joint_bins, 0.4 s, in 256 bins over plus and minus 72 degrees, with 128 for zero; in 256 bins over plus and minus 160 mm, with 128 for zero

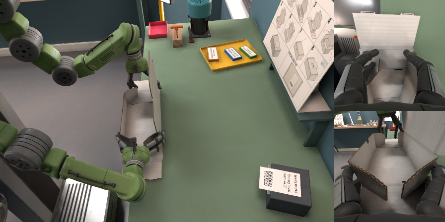R joints 12 -2 51 22 112 -118 18, 492 -40 849, -1 97 -26, 100 1 0, 126, tips 19 -75 144, 18 91 136, -18 90 137, -18 -74 146. L joints 9 6 15 99 73 -155 -117, 491 236 861, 9 -10 -99, 100 5 8, 55, tips 18 40 151, 18 -32 150, -18 -43 153, -18 76 145. Torso joints 717. Base. Camera 653 -668 1633, -5 69 -72, 100 -1 -8

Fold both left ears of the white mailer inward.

128 128 128 128 128 128 128 255 128 128 128 128 128 128 128 128 128 128 128 128 127 128 128 129 126 129 128 112 128 128 128 128 128 128 128 128 128 128 128 128 128 128 128 128
